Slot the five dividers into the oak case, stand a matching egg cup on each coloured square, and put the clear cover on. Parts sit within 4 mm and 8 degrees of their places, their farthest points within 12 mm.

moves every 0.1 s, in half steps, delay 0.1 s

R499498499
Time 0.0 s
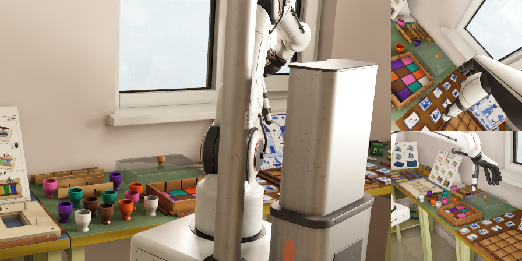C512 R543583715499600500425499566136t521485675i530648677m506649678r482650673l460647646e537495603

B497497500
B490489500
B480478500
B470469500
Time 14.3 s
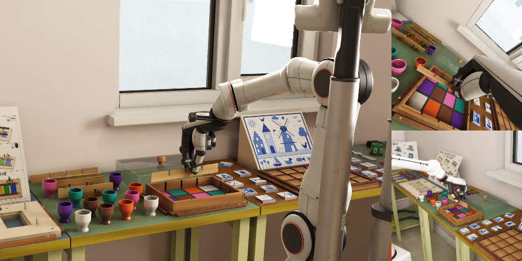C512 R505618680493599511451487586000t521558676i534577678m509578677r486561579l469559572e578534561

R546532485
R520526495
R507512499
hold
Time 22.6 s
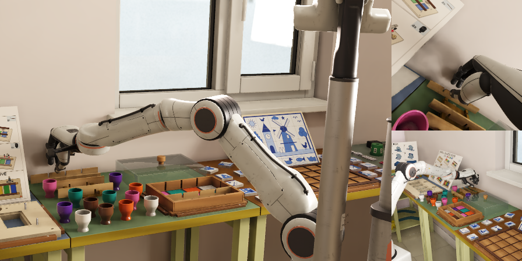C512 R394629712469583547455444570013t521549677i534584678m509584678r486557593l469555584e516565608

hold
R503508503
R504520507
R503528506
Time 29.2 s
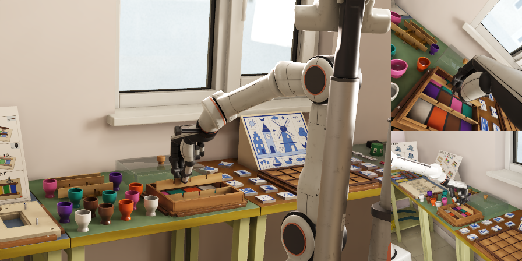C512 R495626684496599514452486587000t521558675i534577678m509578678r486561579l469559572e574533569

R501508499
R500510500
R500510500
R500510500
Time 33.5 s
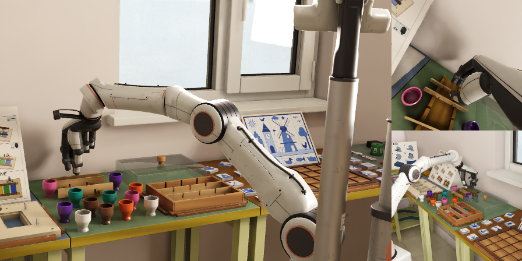C512 R409627702497600505451494587023t521545677i534588678m509589678r486557594l470555585e516568612

hold
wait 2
R503496500
hold
hold
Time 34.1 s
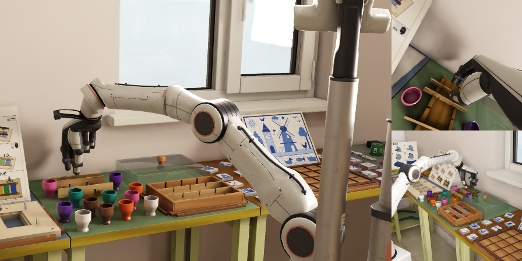C512 R409627702496600505451494587023t521545676i534588678m509589678r486557594l470555585e516568612

hold
R504492496t500502500i500497500m500497500
R506488495t500505500i500495500m500494500
R504494496i500495500
R503508497t500504500i500496500m500496500
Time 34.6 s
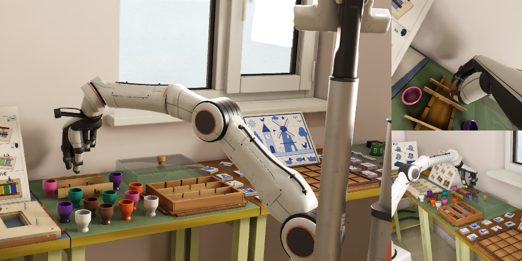C512 R410626702496600505451494587015t521548677i534585678m509585678r486557594l470555585e517567612

Rt500507498i499496499m500496498r500500499l500500499
Rt500501500i500499500m500499500r500501500l501500500
Rr500500501l500500501
Rr500500501l500500501
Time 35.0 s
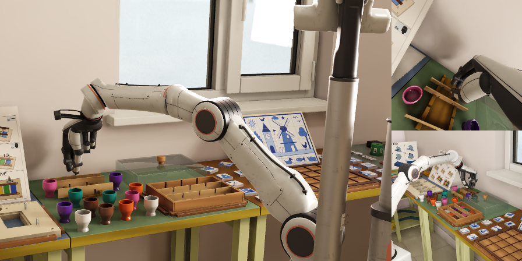C512 R410627702496600505451494587009t521552676i534582678m509582678r486557594l470555585e517567612

R503500500
R503510497
R503518497
R501524499
R503524500
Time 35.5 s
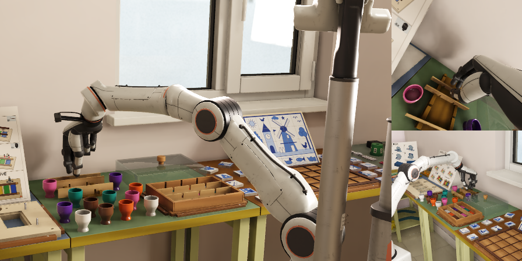C512 R410630701497600505451494587010t522551676i534582678m509582678r486557594l470555585e517566611

R503520500
R501510499
R501504499
hold
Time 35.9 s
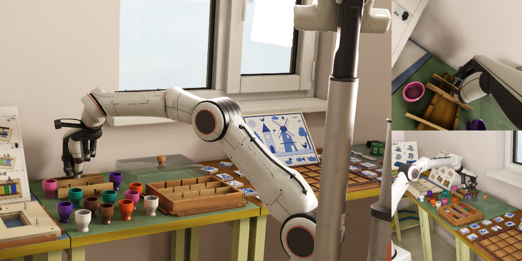C512 R410634702497600505451494587010t522551676i534582678m509582678r486557594l470555585e517566611

hold
hold
Rt500505500i500494500m500494500
hold
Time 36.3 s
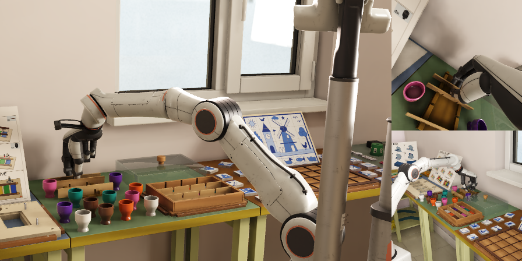C512 R410635701496600505451494587009t522551676i534582678m509582678r486557594l470555585e517566611

Rt500505500i500494499m500498499
Rt500504500i499500499m500500499
Rt500504500
Rt501510496i498492497m499492497r500500498l501500498
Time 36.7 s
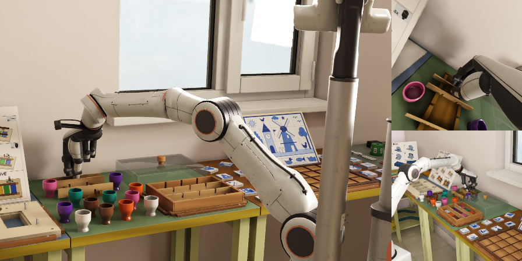C512 R410635702496600505451494587002t522556677i534579678m509580678r486557594l470555585e517567612

R501486499t502521491i497485495m499486494r500500496l501500496
R503466500500502500500t503530486i496480493m498482491r500500496
R510448496500510500500r500500496l501501496
R520440492500520500500m499485493r500500496l501501496
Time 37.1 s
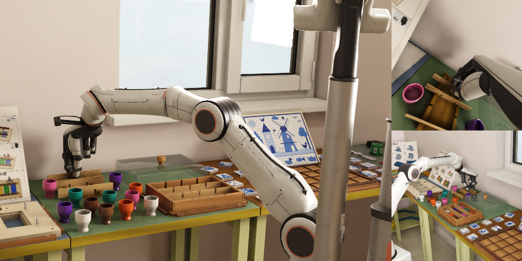C512 R410630702496600505453494588000t521558676i534576678m508577678r486557590l470556581e517566611

R535446487501530499500i496484493r500500496
R555452483501536499500m499485492r500501496l500501497
R567462479501538499500r500501496l500501497
R573470476501538499500
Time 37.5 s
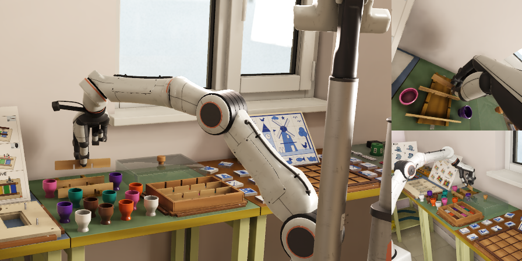C512 R419620699497600506474493596000t521558676i533576678m509577678r486557585l470557577e519561607

R572480475502536496500r499501496l500501497
R575486475502538496500
R576490477500538497500
R578492475500536497500r500502498l500501499
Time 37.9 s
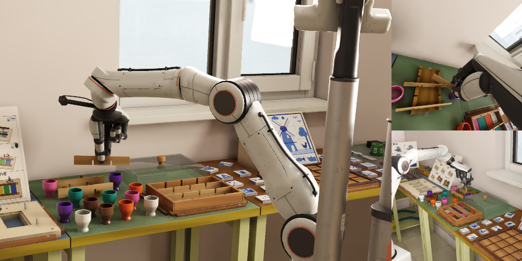C512 R434616693499600508501492600000t521558676i533576678m508577678r486558581l469558573e526553600

R578494475499536496500
R576498474499538496500
R575500475499538496500r499502499
R578500475502538496500
